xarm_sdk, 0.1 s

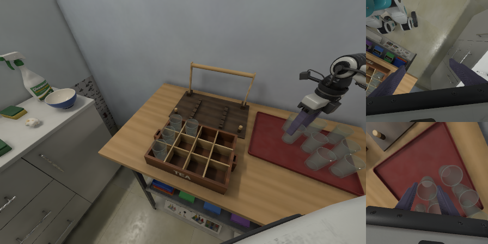R 380 -572 86, 0 1 -100, 10 -100 -1, 54. L 338 330 322, 0 0 -100, 0 100 0, 128. Base. Head -17 46. Camera 147 -24 521, 67 -21 -72, -30 -96 0
right.set_servo_cartesian([379.7, -572.2, 86.1, -179.7, -0.1, 5.6])
right.set_gripper_position(361)
left.set_servo_cartesian([337.5, 329.9, 322.1, -180.0, 0.0, -179.9])
left.set_gripper_position(850)
base.move(0.0, 0.0, 0.0)
head.move(-17.2, 45.7)

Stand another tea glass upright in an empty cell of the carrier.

right.set_servo_cartesian([379.7, -572.2, 126.1, -179.7, 0.0, 5.6])
right.set_gripper_position(328)
left.set_servo_cartesian([337.3, 330.3, 322.1, -180.0, 0.1, -179.9])
base.move(-0.3, 0.0, 0.0)
head.move(-17.0, 45.7)
